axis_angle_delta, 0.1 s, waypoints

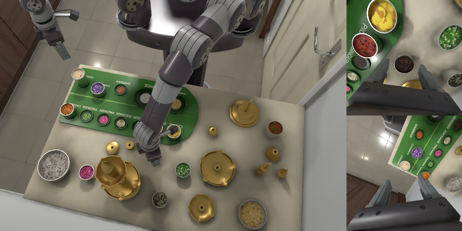R 198 -429 248, 0 -1 -100, 86 51 -1, 70. L 497 -86 52, -1 0 -100, 93 37 0, 78. Base. Camera 754 23 1007, -40 -5 -92, -9 100 -1

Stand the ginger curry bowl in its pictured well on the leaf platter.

right position: 0.0 0.0 0.0; rotation: 0.57 0.16 -0.81 0.3
left position: 0.1 -0.1 -2.5; rotation: -0.59 -0.79 -0.15 0.6
base: 0.0 0.0 0.0
